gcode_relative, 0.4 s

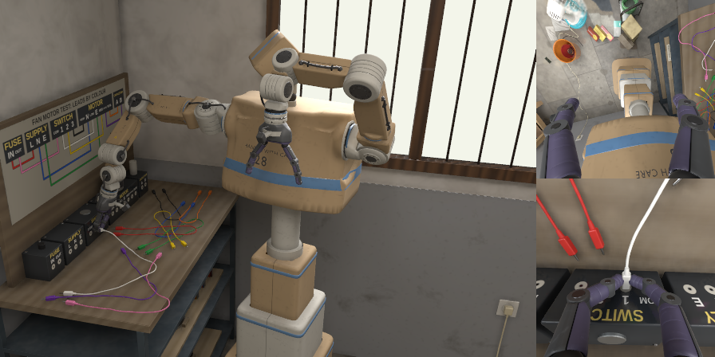R 177 -673 50, 8 -29 -95, 97 23 1, 5, tips 0 -10 145, 0 11 146. L 276 69 452, 0 0 -100, 0 -100 0, 126, tips 0 75 146, 0 -74 147. Base. Camera 1459 610 981, -84 -39 -38, -44 90 3

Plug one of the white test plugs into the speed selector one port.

T1 G91 G1 X-0.4 Y1.6 Z3.0 A-0.3 B0.5 C-0.1 S14.2
T1 M100 (thumb) 0.0 -28.6 12.7
T1 M100 (index) 0.0 40.3 20.8
M100 (base) -0.1 0.3 0.0
